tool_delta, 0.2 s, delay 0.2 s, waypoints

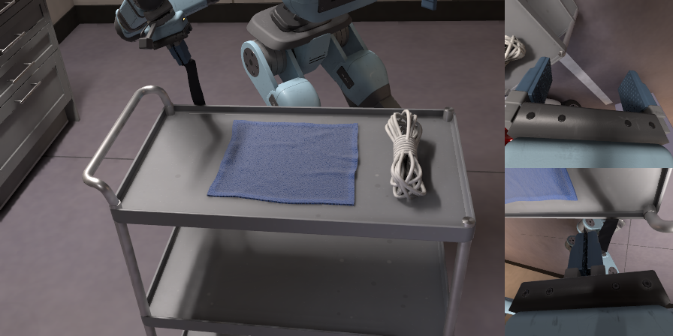R -221 640 1358, 35 94 -6, -92 35 16, 3. L 424 566 1430, 0 100 0, 82 0 58, 94. Camera 1680, -5 59 81, 100 8 0

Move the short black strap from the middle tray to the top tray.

R599512525488500500502 L500500500
